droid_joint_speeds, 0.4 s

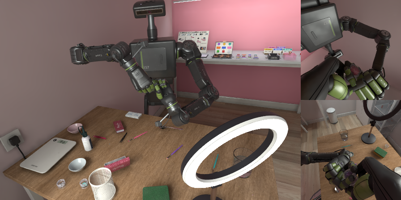R joints 103 27 -90 91 114 -68 44, 442 18 294, -54 25 -80, 78 50 -37, 1, tips 17 31 123, 18 47 122, 6 46 61, -10 43 55, -22 42 50. L joints 43 21 -52 75 6 87 -43, 453 23 345, 26 -40 88, 94 31 -13, 0, tips 12 -36 122, 17 -54 123, 6 -47 63, -10 -42 56, -22 -42 51. Torso joints 373. Base. Camera 1202 111 621, -89 -12 -45, -10 99 -8

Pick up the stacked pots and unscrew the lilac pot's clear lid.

[0.10, 0.14, -0.09, 0.35, -0.37, 0.29, 0.45, 1.00, 0.000, 0.000, 0.000, 0.000, 0.000, 0.000, 0.000, 0.000, 0.000, 0.000, 0.000, 0.000, 0.000, 0.000, 0.000, -0.23, 0.08, 0.09, 0.34, 0.11, -0.44, -0.15, 1.00, 0.003, 0.000, -0.002, 0.000, 0.000, 0.000, 0.000, 0.000, 0.000, 0.001, -0.004, -0.001, 0.000, 0.000, 0.000, 0.000, 0.000, 0.000, 0.000]
